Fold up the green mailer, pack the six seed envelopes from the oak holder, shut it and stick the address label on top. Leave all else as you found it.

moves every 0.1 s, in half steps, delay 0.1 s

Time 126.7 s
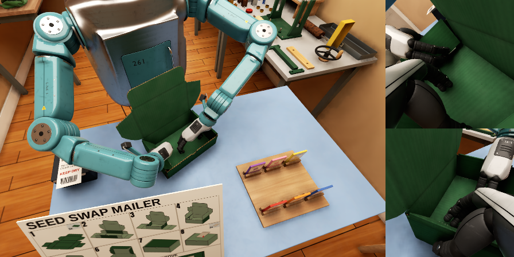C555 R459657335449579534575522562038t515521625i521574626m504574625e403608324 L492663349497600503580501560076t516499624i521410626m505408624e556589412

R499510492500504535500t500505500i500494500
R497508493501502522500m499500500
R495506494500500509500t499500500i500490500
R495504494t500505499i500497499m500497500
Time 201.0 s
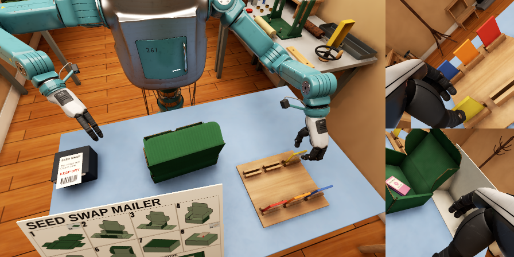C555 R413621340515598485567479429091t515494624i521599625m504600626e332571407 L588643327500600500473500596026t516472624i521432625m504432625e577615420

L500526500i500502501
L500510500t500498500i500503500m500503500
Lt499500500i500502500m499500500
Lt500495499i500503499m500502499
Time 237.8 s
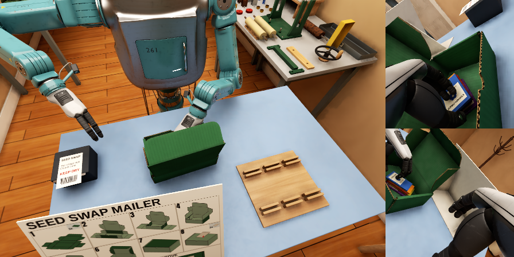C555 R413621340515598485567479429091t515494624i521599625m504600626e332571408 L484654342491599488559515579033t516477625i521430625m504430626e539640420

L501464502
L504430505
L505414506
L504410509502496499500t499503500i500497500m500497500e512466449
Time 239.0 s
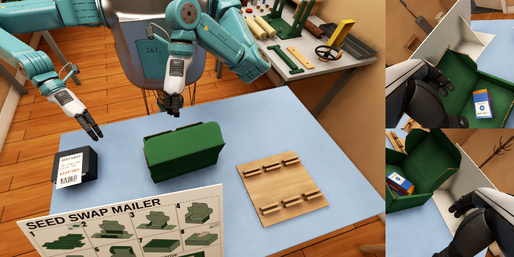C555 R413621340514598485568479429091t515494624i521599625m504600626e332571408 L482596345497599513501487599055t515488624i521418625m504418625e543584379

L525474405513470501500e502402495
L532494387511474500500e493414499
L535504379508478499500e475434498
L534504381506480499500e448458492
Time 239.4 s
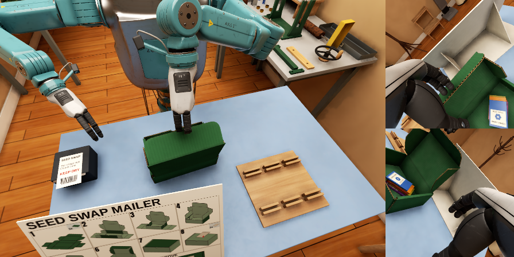C555 R413621340514598485567479429091t515494624i521599625m504600626e332571408 L488593323494597522480477595057t515489624i521417625m504417625e540565378

L529514395504482500500
L522524413504486498500
L515524445501492497500
hold
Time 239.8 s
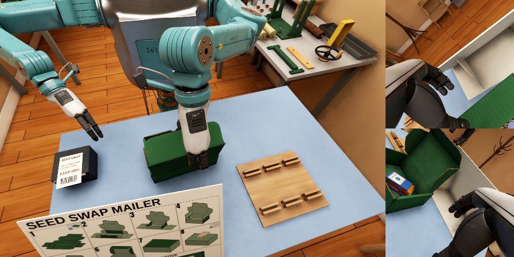C555 R413621340514598485567479429091t515494624i521599625m504600626e332571408 L493596306492596526470473591057t515489624i521417625m504417625e528562377

L500506496
hold
hold
hold
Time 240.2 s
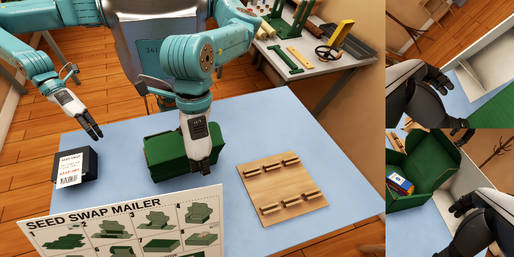C555 R413621340515598485568479429091t515494624i521599625m504600626e332571408 L493597305492597525470474592057t515489624i521417625m504417625e525562376

hold
L500502500
hold
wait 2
L494522516
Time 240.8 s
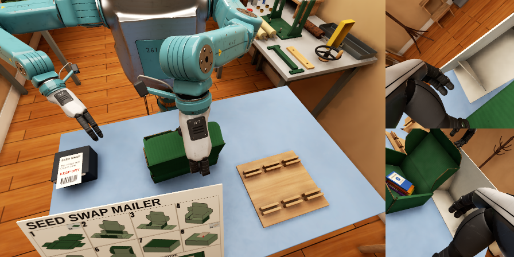C555 R413621340515598485567479429091t515494624i521599625m504600626e332571408 L493597305492597524470474592057t515489624i521417625m504417625e526563376

L488540532
L485536549
L480524562501500502500
L474526575e544524506
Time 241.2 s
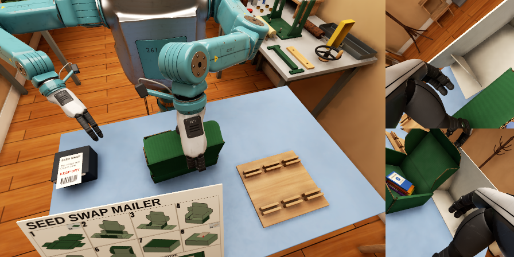C555 R413621340515598485568479429091t515494624i521599625m504600626e332571408 L490604312492597524470475592057t515489624i521417625m504417625e535569377

L471534583e543516509
L471546583e537512510
L475556577497500499500e527522507
L478560569475500489500t501501500e523528507
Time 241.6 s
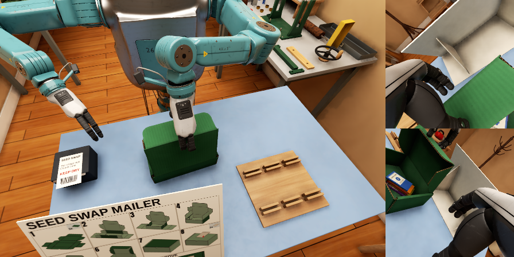C555 R413621340515598485567479429091t515494624i521599625m504600626e332571408 L485612329492597523470475592058t515489624i521417625m504416625e543573379

L480560562452500482500m501501500
L483558549443500482500
L486554537451500485500
L491536519472502491500t500497500i499502500
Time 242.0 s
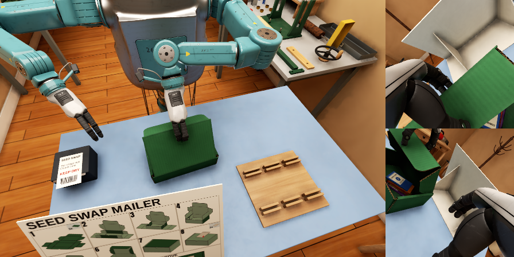C555 R413621340515598485568479429091t515494624i521599625m504600626e332571408 L481624340503600491468510594060t516491624i521416625m504416625e544580379

L496516506489502496500t500497501m500502501
L499504498t500496501
hold
L501506497499500498500t500496500i500502500m500501500
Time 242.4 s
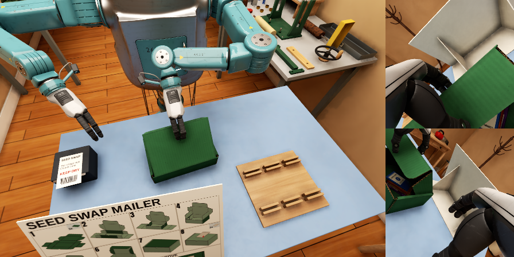C555 R413621340515598485567479429091t515494624i521599625m504600626e332571408 L481627342506598482470519593059t515491625i521417625m504417626e543581379

L498522501489500496500t500492499i500505500m500502499
L496542506481500493500t500493499
L496546506484500494500e484522498
L499540503489500496500e487516499
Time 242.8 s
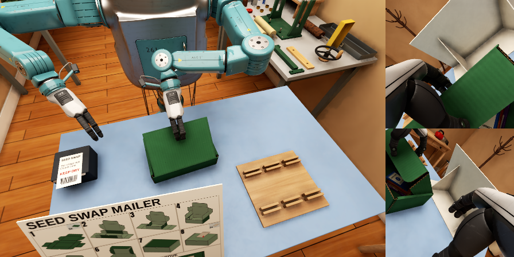C555 R413621340515598485567479429091t515494624i521599625m504600626e332571408 L480632343508596474470528591055t515489624i521419625m504418625e541584379

L499534503492500497500i500502500
L499528503492500497500t500496500i500501500
L498516501t500498500m500500501
Lt500499500i500499500
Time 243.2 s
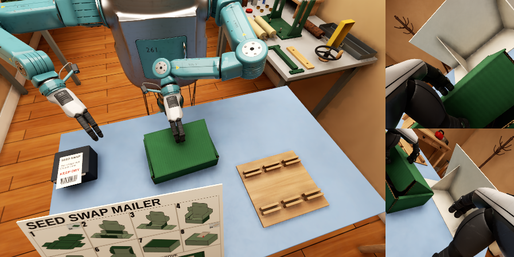C555 R413621340515598485567479429091t515494624i521599625m504600626e332571408 L480638344510594467471534589055t515489624i521419625m504418625e539587379

Lt500499500
Lt500499500m499500500
Lt500499500
hold
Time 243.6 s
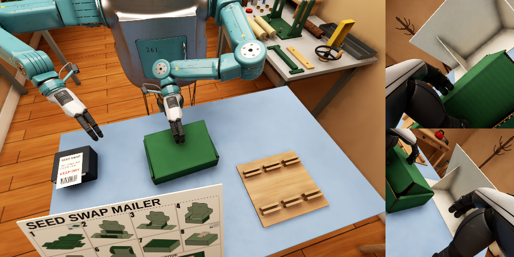C555 R413621340515598485567479429091t515494624i521599625m504600626e332571408 L480638344510594467471534589058t515491624i521418625m504417626e539587379

Li501500500
L501502497
L501506497499498498500
L501512497497498497500t500497500i500501500
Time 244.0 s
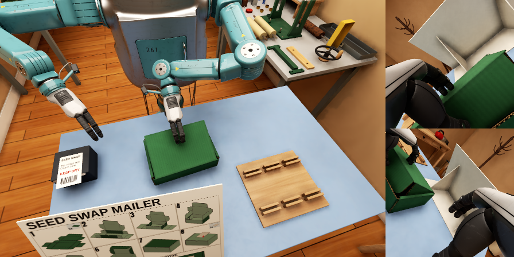C555 R413621340515598485567479429091t515494624i521599625m504600626e332571408 L480638344510594468471534589059t515491624i521418625m504417626e539587379

L496510506511500504500t500499500
L493500519536500512500t500499500i499500500
L493496523549500517500t500501500i500499500m500501500e524494505
L494502520549500517500t500503500i500498500m500499500e522496505
